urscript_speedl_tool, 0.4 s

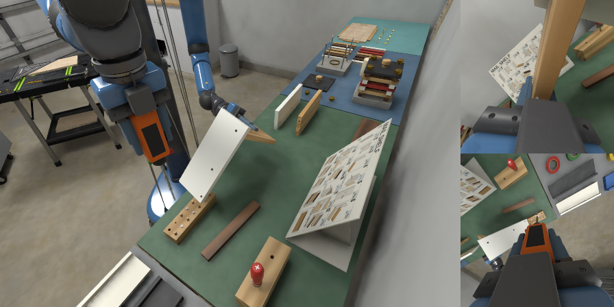R -159 271 323, 0 100 -1, -80 0 -60, 46. L 37 530 641, 69 17 -71, -57 72 -38, 22. Base. Camera 1557, -5 70 71, 100 7 0

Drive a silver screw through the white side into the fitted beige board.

speedl(in_tool([-0.004, -0.105, 0.002, 0.01, -0.01, -0.14]), a=5) # right
rq_move(155) # right
speedl(in_tool([-0.076, 0.067, 0.046, 0.15, 0.18, -1.12]), a=5) # left
rq_move(254) # left
set_base([0.000, 0.000, 0.000])
